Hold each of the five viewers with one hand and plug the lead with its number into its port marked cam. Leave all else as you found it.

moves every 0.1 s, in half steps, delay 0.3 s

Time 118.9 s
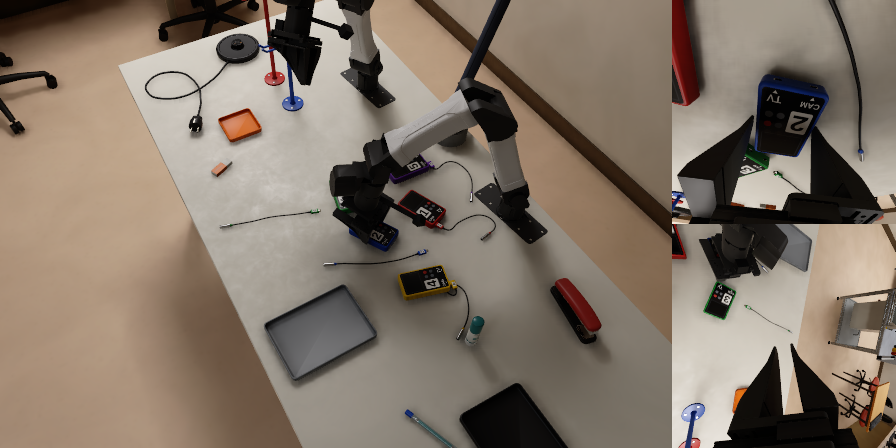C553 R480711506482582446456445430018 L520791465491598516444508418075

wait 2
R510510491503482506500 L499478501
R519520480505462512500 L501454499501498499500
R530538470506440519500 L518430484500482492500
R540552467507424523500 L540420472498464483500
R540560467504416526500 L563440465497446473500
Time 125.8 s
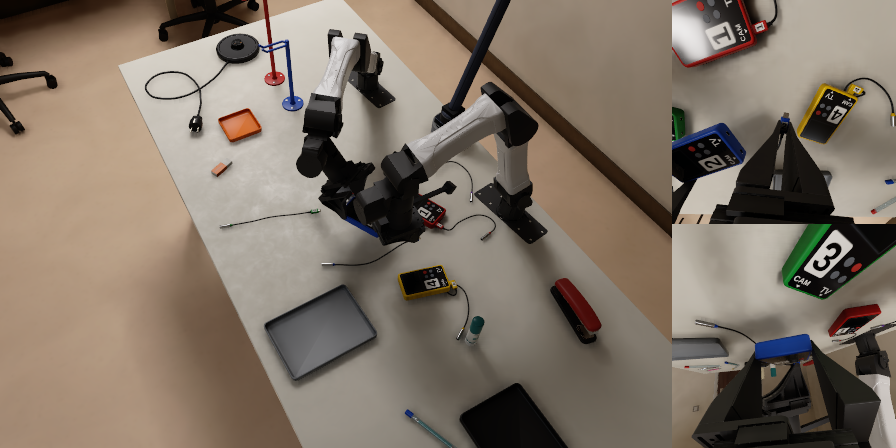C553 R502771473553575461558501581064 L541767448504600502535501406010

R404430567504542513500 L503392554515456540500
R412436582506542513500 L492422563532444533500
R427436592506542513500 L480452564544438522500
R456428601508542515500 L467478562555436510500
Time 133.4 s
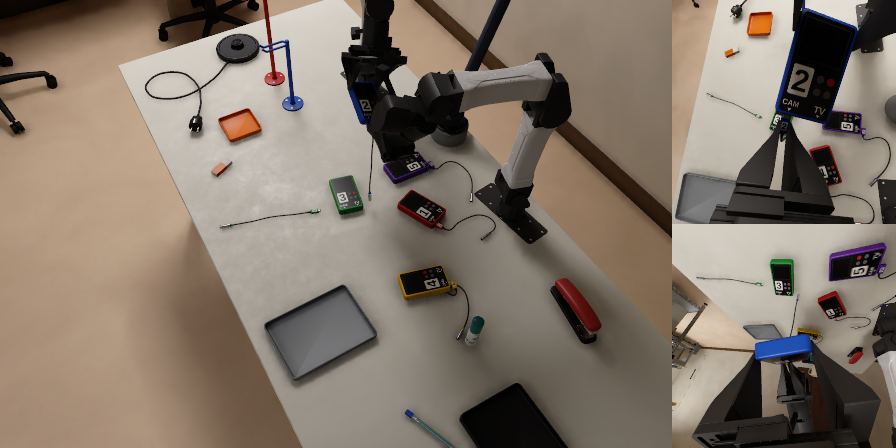C553 R511726519494584446587530538064 L516732494464582544591521536010

R530448393 L497444556
hold
R528448397451484490500 L499448555533518516500
hold
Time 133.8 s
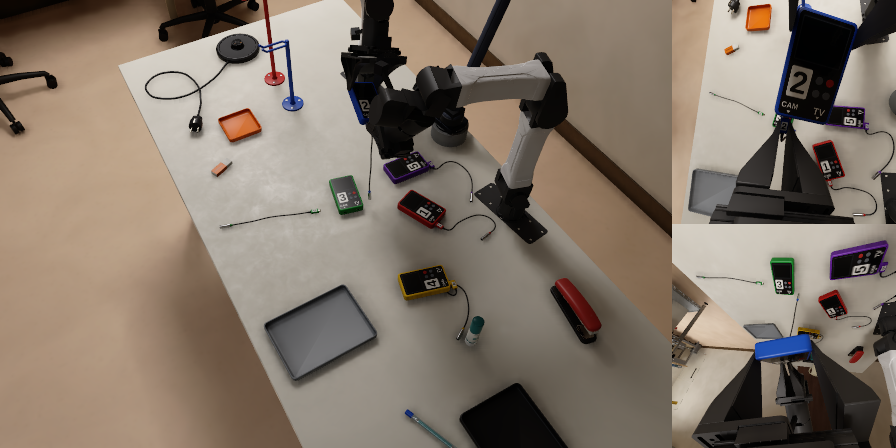C553 R511726518495583444587530538064 L515731494464583542591523534010

hold
R533440384444482489500 L495438566539520519500
R536434376440480487500 L493430573543522521500
R531442388448484490500 L492440563537520518500
R523456412459488494500 L492456551529514514500
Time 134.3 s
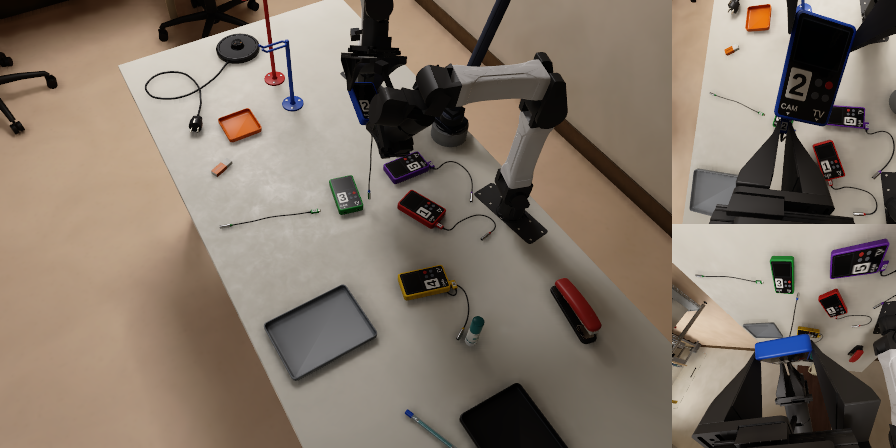C553 R511726518496583444587530538064 L516731494464583542591522534010

R512472441473492497500 L494474532518510508500
R500486470487498498500 L498490515508504503500
R493496495499502501500 L501500501500500500500
R488502514504504504500 L502508493494498497500
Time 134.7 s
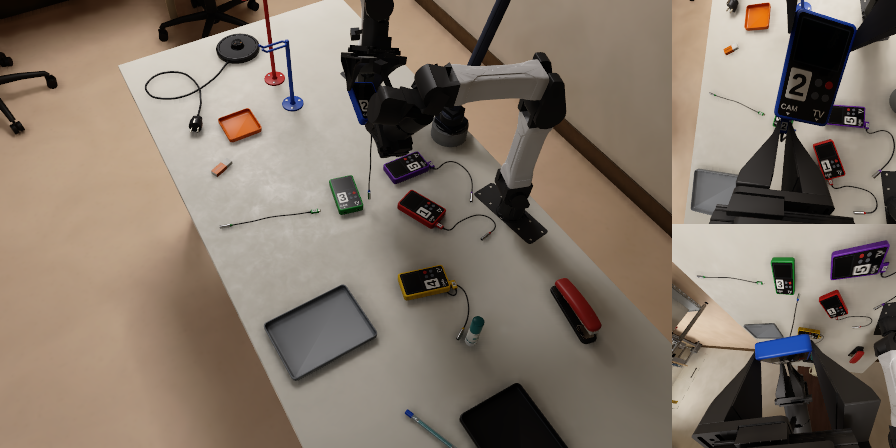C553 R511726519494583445587531538064 L515731495465584541592522533010

R491504517507504505500 L502508490494498497500
L503506492494498497500
L503504494
hold
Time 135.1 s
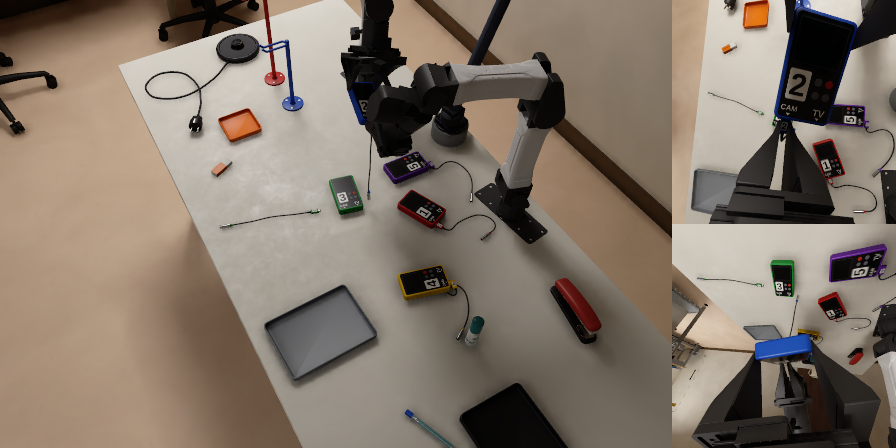C553 R509726520493584447587531538064 L515732494466586539592522533010

R494500511 L502504496
R499496499499502501500 L500498503501502501500
R502492487492500500500 L500490508507502502510
L500492508506502503508
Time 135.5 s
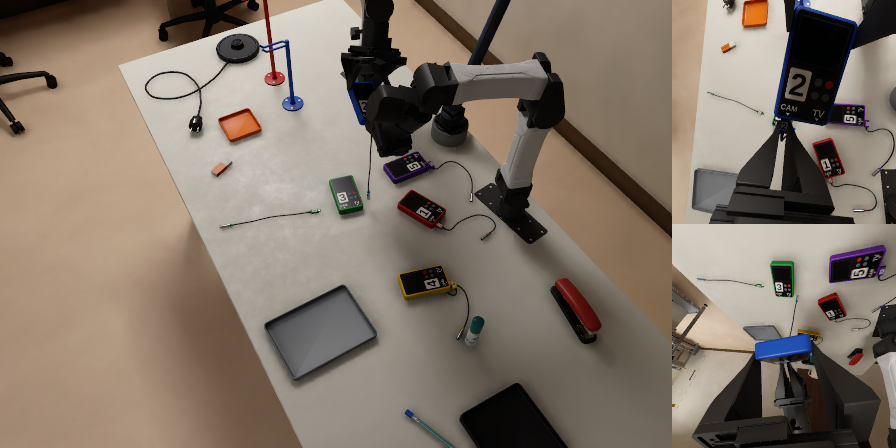C553 R510726520493585447587531538064 L515732494466586538592522533010

R498494491494502500500 L500494506504502502500
L500498500
L501496501
L504490499
